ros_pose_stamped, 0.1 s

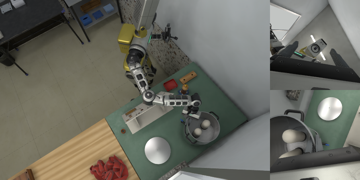R 516 -514 275, 0 -51 -86, -98 17 -11, 7. L 220 148 366, 10 -47 88, -10 87 48, 110. Base. Camera 365 -840 1525, -20 35 -92, 95 29 -10
right_pose: {position: {x: 0.5158, y: -0.5145, z: 0.2750}, orientation: {x: 0.611, y: -0.747, z: 0.205, w: 0.164}}
right_gripper: {position: 0.0068}
left_pose: {position: {x: 0.2196, y: 0.1481, z: 0.3659}, orientation: {x: 0.243, y: 0.036, z: 0.063, w: 0.967}}
left_gripper: {position: 0.1100}
base: {forward: 0.0000, left: 0.0000, turn_left: 0.000}

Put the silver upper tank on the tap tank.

right_pose: {position: {x: 0.5159, y: -0.5135, z: 0.2790}, orientation: {x: 0.606, y: -0.749, z: 0.217, w: 0.153}}
right_gripper: {position: 0.0000}
left_pose: {position: {x: 0.2184, y: 0.1486, z: 0.3660}, orientation: {x: 0.243, y: 0.036, z: 0.063, w: 0.967}}
